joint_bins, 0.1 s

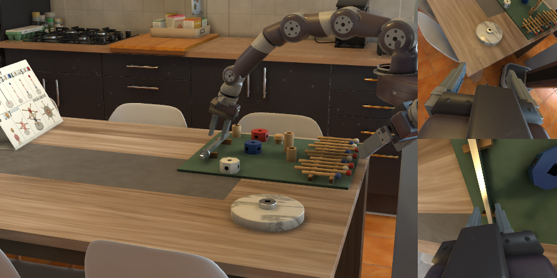R joints 53 78 7 51 4 28 80, 421 -657 823, 19 -20 -96, -66 70 -27, 34. L joints 28 40 32 57 -136 -78 47, 515 258 1041, 8 -74 -67, -100 -9 -1, 94. Torso joints 772. Base. Camera 1432 1229 1445, -44 -85 -29, -89 46 -1

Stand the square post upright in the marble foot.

128 138 125 118 128 131 129 93 128 128 128 128 128 128 128 255 128 128 128 128
